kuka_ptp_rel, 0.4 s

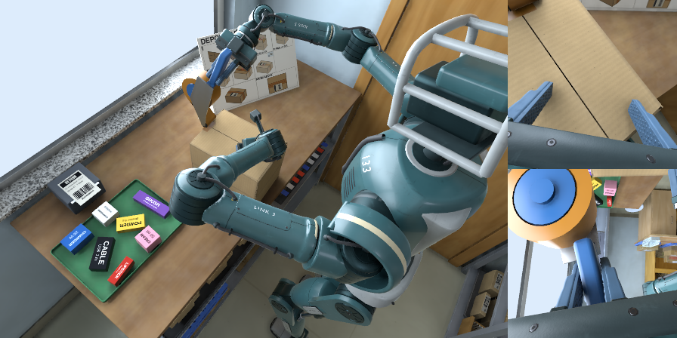R joints 90 28 -78 68 -47 60 106, 588 -7 403, 6 88 -48, -96 -8 -27, 23. L joints 101 24 -114 119 -128 50 72, 434 -23 209, 44 -40 -80, -66 -75 0, 104. Torso joints 449. Base. Camera 103 549 1038, 28 -49 -82, -80 -60 9

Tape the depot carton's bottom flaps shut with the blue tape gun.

R: PTP_REL {A1 -0.27, A2 6.91, A3 -0.79, A4 14.22, A5 -2.77, A6 -6.85, A7 3.74}
R: GRIP(0.0)
L: PTP_REL {A1 -0.08, A2 3.06, A3 -0.38, A4 0.67, A5 -0.01, A6 -3.78, A7 -2.79}
L: GRIP(89.1)
